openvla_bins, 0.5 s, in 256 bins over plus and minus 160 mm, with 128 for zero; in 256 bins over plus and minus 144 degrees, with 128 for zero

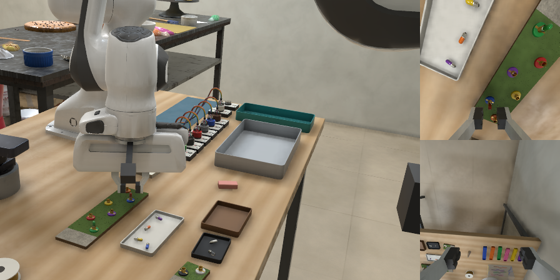R 177 104 320, -7 93 37, -25 34 -90, 80. L -148 86 853, -6 94 33, -99 -2 -13, 18. Camera 444, 7 -93 -37

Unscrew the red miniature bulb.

128 128 128 128 128 128 255 127 134 130 128 128 128 57
